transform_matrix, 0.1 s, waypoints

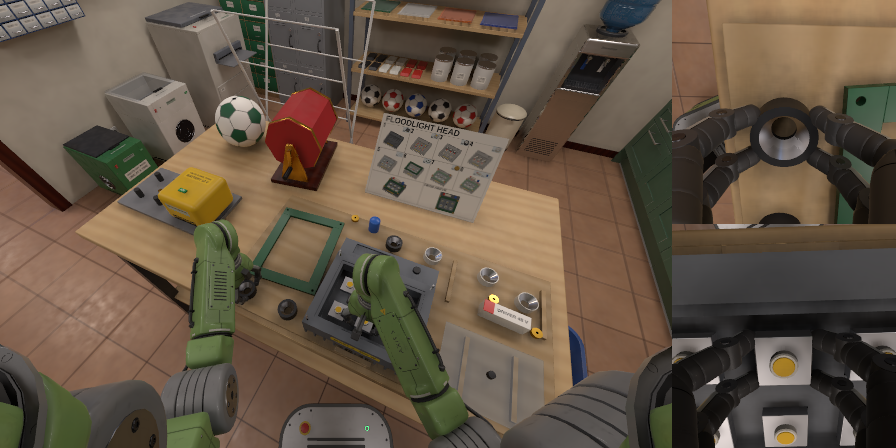R 351 -75 68, 0 0 -100, 41 91 0, 38, tips 19 -27 146, 18 27 146, -18 27 146, -18 -27 146. L 458 268 38, 1 0 -100, 91 -41 1, 36, tips 19 26 146, 18 -26 146, -18 -26 146, -18 26 146. Base. Head 0 52. Camera 108 0 787, 62 0 -78, 0 -100 0
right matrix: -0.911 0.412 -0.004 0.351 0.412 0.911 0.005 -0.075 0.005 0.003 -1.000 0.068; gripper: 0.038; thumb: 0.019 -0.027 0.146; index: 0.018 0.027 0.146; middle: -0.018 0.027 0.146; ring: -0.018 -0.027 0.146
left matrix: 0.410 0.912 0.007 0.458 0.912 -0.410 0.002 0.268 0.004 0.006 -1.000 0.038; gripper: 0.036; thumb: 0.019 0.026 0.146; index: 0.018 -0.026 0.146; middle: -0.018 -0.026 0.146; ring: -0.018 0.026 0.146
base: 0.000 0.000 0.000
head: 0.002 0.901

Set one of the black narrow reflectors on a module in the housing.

right matrix: -0.914 0.406 -0.003 0.351 0.405 0.914 0.005 -0.075 0.005 0.003 -1.000 0.068; gripper: 0.023; thumb: 0.019 -0.013 0.142; index: 0.016 0.007 0.140; middle: -0.020 0.004 0.138; ring: -0.020 -0.005 0.139
left matrix: 0.410 0.912 0.000 0.458 0.912 -0.410 -0.006 0.267 -0.005 0.002 -1.000 0.054; gripper: 0.020; thumb: 0.019 0.021 0.145; index: 0.018 -0.017 0.144; middle: -0.018 -0.019 0.145; ring: -0.018 0.018 0.145
base: 0.000 0.000 0.001
head: 0.003 0.898
